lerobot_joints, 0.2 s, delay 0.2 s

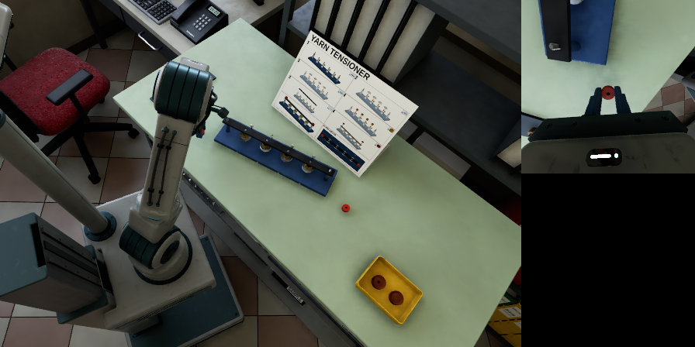R joints -32 28 28 119 -21 37 -67, 305 354 49, 0 0 -100, -63 -78 0, 23. Torso joints 511. Base. Camera 145 -299 1040, 25 38 -89, 90 -42 7
{"j1.pos": -32.3, "j2.pos": 28.3, "j3.pos": 27.6, "j4.pos": 119.2, "j5.pos": -21.0, "j6.pos": 37.3, "j7.pos": -66.9, "grip.pos": 21, "t1.pos": 510.7, "forward.pos": 0.0, "left.pos": 0.0, "turn_left.pos": 0.0}

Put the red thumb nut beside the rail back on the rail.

{"j1.pos": -16.6, "j2.pos": 28.2, "j3.pos": 41.3, "j4.pos": 112.3, "j5.pos": -24.1, "j6.pos": 48.6, "j7.pos": -116.7, "grip.pos": 16, "t1.pos": 510.9, "forward.pos": 0.0, "left.pos": 0.0, "turn_left.pos": 0.0}
